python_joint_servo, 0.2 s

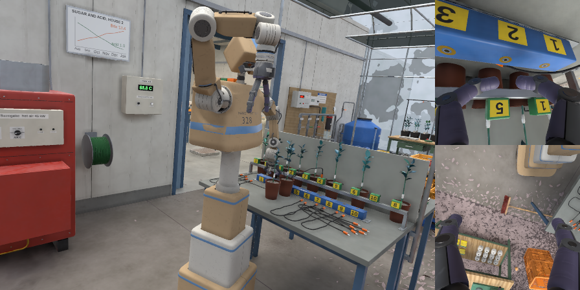R joints -4 146 32 109 -83 59 43, 275 -364 582, 0 0 -100, 0 100 0, 126, tips 0 -74 146, 0 74 147. L joints -37 78 -39 100 -19 -61 94, 15 656 79, -10 65 -76, -99 -11 3, 21, tips 0 19 130, 0 -18 131. Torso joints 678. Base. Camera 648 -1255 625, -49 85 -18, 85 52 9
right.servo_j([-0.078, 2.557, 0.560, 1.903, -1.455, 1.035, 0.743])
right.gripper.move(0.126)
right.move_thumb(0.000, -0.074, 0.146)
right.move_index(0.000, 0.074, 0.147)
left.servo_j([-0.645, 1.353, -0.680, 1.748, -0.325, -1.058, 1.638])
left.gripper.move(0.021)
left.move_thumb(0.000, 0.019, 0.130)
left.move_index(0.000, -0.018, 0.131)
torso.move(0.678)
base.move(0.000, 0.000, 0.000)

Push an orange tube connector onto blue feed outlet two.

right.servo_j([-0.077, 2.556, 0.560, 1.905, -1.455, 1.035, 0.744])
left.servo_j([-0.714, 1.436, -0.798, 1.738, -0.029, -0.920, 1.475])
left.gripper.move(0.029)
left.move_thumb(0.000, 0.024, 0.130)
left.move_index(0.000, -0.023, 0.131)
